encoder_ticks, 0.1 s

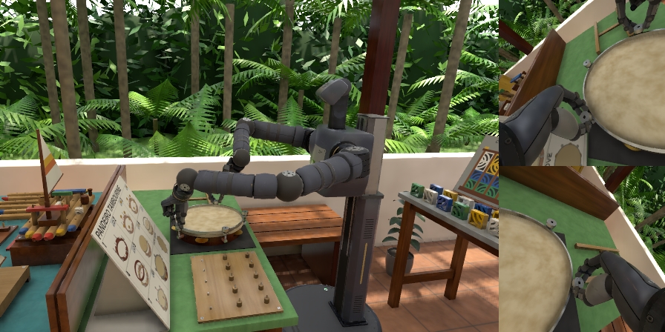R joints 99 13 -106 97 64 -92 119, 549 -28 70, 0 0 -100, 84 -54 0, 16, tips 16 31 124, 24 62 126, 6 63 125, -10 43 56, -22 42 51. L joints 83 31 -80 49 109 -65 -50, 699 199 70, 0 0 -100, -47 88 0, 18, tips 15 -29 125, 24 -63 125, 6 -62 125, -10 -43 56, -22 -42 51. Torso joints 605. Base. Camera 652 1300 581, -17 -95 -26, -99 17 4
3178,2193,837,3157,2780,1001,3405,16,16,31,124,24,62,126,6,63,125,-10,43,56,-22,42,51,2988,2397,1143,2610,3283,1306,1478,18,15,-29,125,24,-63,125,6,-62,125,-10,-43,56,-22,-42,51,605,0,0,2048

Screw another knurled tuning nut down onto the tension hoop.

3178,2193,837,3158,2780,1001,3406,1,18,44,120,23,54,123,6,58,124,-11,42,56,-21,41,51,2997,2447,1105,2728,3202,1400,1705,22,16,-27,125,24,-66,125,6,-65,125,-10,-43,56,-22,-42,51,605,0,0,2048
